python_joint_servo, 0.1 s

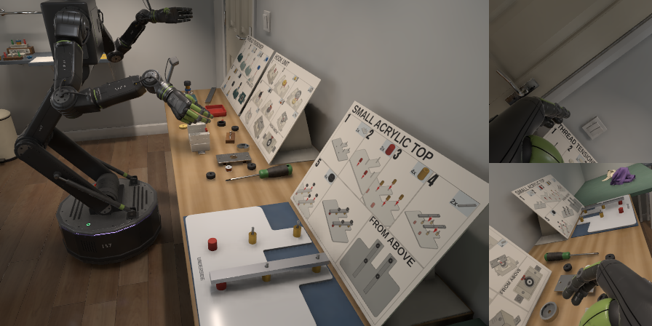R joints -8 46 19 103 4 -57 118, 481 -595 115, 84 -3 -55, -4 -100 -1, 35, tips 14 22 124, 23 72 125, 6 72 125, -10 40 66, -21 39 60. L joints 12 43 3 135 -135 39 -76, 472 183 367, 44 -90 7, -90 -44 -5, 96, tips 15 12 123, 21 -106 124, 4 -106 125, -13 -107 122, -28 -104 102. Torso joints 407. Base. Camera 334 -1745 544, 21 86 -47, 97 -23 0
right.servo_j([-0.141, 0.810, 0.329, 1.804, 0.064, -1.001, 2.064])
right.gripper.move(0.035)
right.move_thumb(0.014, 0.022, 0.124)
right.move_index(0.023, 0.072, 0.125)
right.move_middle(0.006, 0.072, 0.125)
right.move_ring(-0.010, 0.040, 0.066)
right.move_little(-0.021, 0.039, 0.060)
left.servo_j([0.215, 0.755, 0.046, 2.353, -2.362, 0.683, -1.328])
left.gripper.move(0.096)
left.move_thumb(0.015, 0.012, 0.123)
left.move_index(0.021, -0.106, 0.124)
left.move_middle(0.004, -0.106, 0.125)
left.move_ring(-0.013, -0.107, 0.122)
left.move_little(-0.028, -0.104, 0.102)
torso.move(0.407)
base.move(0.000, 0.000, 0.000)

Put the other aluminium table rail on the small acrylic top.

right.servo_j([-0.138, 0.805, 0.318, 1.819, 0.058, -1.013, 2.061])
right.move_thumb(0.015, 0.022, 0.124)
right.move_little(-0.021, 0.039, 0.059)
